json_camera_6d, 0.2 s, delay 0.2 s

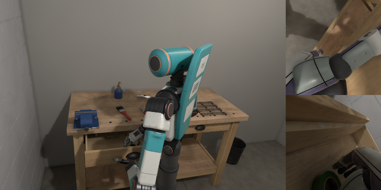R -77 375 1456, -25 80 55, -81 15 -57, 86, tips 16 -6 121, 21 95 122, 5 96 122, -12 96 120, -28 95 102. L -79 412 1363, 1 -51 86, 9 -86 -51, 53, tips 122 -17 43, 27 -141 92, 6 -29 87, -10 -27 86, -38 -120 81. Camera 967, 8 -91 -41
{"right": {"position": [-0.077, 0.375, 1.456], "rotation": [0.538, 0.586, -0.606, -0.806, 0.148, -0.573], "gripper": 0.086, "thumb": [0.016, -0.006, 0.121], "index": [0.021, 0.095, 0.122], "middle": [0.005, 0.096, 0.122], "ring": [-0.012, 0.096, 0.120], "little": [-0.028, 0.095, 0.102]}, "left": {"position": [-0.079, 0.412, 1.363], "rotation": [-0.996, -0.078, -0.040, 0.087, -0.857, -0.508], "gripper": 0.053, "thumb": [0.122, -0.017, 0.043], "index": [0.027, -0.141, 0.092], "middle": [0.006, -0.029, 0.087], "ring": [-0.010, -0.027, 0.086], "little": [-0.038, -0.120, 0.081]}}

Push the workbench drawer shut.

{"right": {"position": [-0.071, 0.303, 1.423], "rotation": [0.537, 0.587, -0.606, -0.806, 0.145, -0.574], "gripper": 0.082, "thumb": [0.015, -0.001, 0.122], "index": [0.021, 0.095, 0.121], "middle": [0.005, 0.096, 0.122], "ring": [-0.012, 0.096, 0.120], "little": [-0.028, 0.095, 0.102]}, "left": {"position": [-0.076, 0.415, 1.359], "rotation": [-0.996, -0.080, -0.034, 0.086, -0.859, -0.505], "gripper": 0.053, "thumb": [0.122, -0.017, 0.042], "index": [0.027, -0.140, 0.092], "middle": [0.006, -0.029, 0.087], "ring": [-0.007, -0.025, 0.079], "little": [-0.038, -0.121, 0.081]}}
